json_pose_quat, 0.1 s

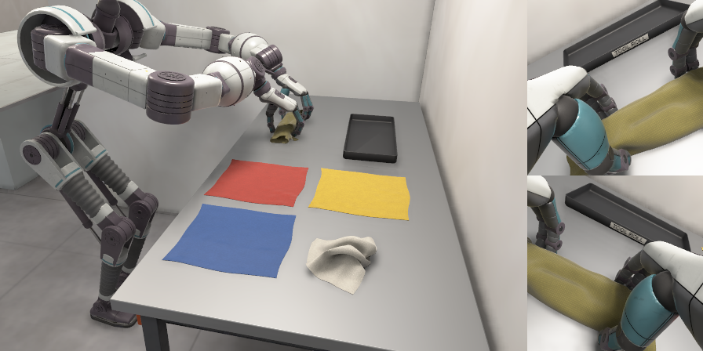R 721 119 886, -1 16 -99, 100 3 -1, 64, tips 22 17 153, 29 104 154, 5 98 154. L 728 271 884, 0 -16 -99, -100 4 -1, 53, tips 21 -22 153, 30 -94 154, 6 -97 154. Base. Camera 1013 -1356 1435, -22 87 -44, 97 24 0
{"right": {"position": [0.721, 0.119, 0.886], "rotation": [0.061, -0.694, -0.715, -0.053], "gripper": 0.064, "thumb": [0.022, 0.017, 0.153], "index": [0.029, 0.104, 0.154], "middle": [0.005, 0.098, 0.154]}, "left": {"position": [0.728, 0.271, 0.884], "rotation": [0.056, 0.691, -0.718, 0.060], "gripper": 0.053, "thumb": [0.021, -0.022, 0.153], "index": [0.030, -0.094, 0.154], "middle": [0.006, -0.097, 0.154]}, "base": [0.000, 0.000, 0.000]}

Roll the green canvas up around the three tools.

{"right": {"position": [0.721, 0.119, 0.884], "rotation": [0.061, -0.694, -0.716, -0.052], "gripper": 0.049, "thumb": [0.023, 0.034, 0.151], "index": [0.029, 0.091, 0.153], "middle": [0.006, 0.096, 0.153]}, "left": {"position": [0.728, 0.271, 0.883], "rotation": [0.057, 0.692, -0.718, 0.059], "gripper": 0.039, "thumb": [0.022, -0.039, 0.150], "index": [0.029, -0.083, 0.153], "middle": [0.006, -0.091, 0.153]}}
